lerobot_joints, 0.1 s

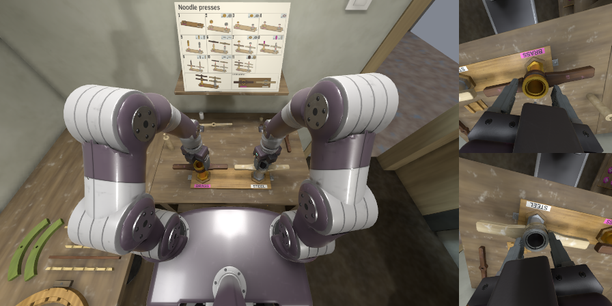R joints -8 11 17 124 0 29 166, 349 -146 149, -1 0 -100, -38 93 0, 52. L joints -11 1 33 114 0 32 167, 350 134 151, 0 0 -100, 40 92 0, 70. Torso joints 651. Base. Head 0 57. Camera 12 0 754, 54 0 -84, 0 -100 0
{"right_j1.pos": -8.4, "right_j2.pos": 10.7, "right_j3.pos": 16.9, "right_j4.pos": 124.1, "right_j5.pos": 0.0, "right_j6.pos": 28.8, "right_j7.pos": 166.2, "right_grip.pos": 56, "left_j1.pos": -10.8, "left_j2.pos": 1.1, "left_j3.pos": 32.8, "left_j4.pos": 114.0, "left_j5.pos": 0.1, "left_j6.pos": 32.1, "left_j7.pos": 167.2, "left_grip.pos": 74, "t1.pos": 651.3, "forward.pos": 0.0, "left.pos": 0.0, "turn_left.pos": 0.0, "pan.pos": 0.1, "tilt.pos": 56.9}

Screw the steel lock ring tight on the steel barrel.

{"right_j1.pos": -8.4, "right_j2.pos": 10.8, "right_j3.pos": 16.8, "right_j4.pos": 124.0, "right_j5.pos": 0.0, "right_j6.pos": 28.9, "right_j7.pos": 165.7, "right_grip.pos": 74, "left_j1.pos": -10.8, "left_j2.pos": 1.1, "left_j3.pos": 32.8, "left_j4.pos": 114.0, "left_j5.pos": 0.1, "left_j6.pos": 32.1, "left_j7.pos": 167.2, "left_grip.pos": 74, "t1.pos": 651.3, "forward.pos": -0.2, "left.pos": 0.0, "turn_left.pos": 0.0, "pan.pos": -0.1, "tilt.pos": 56.9}
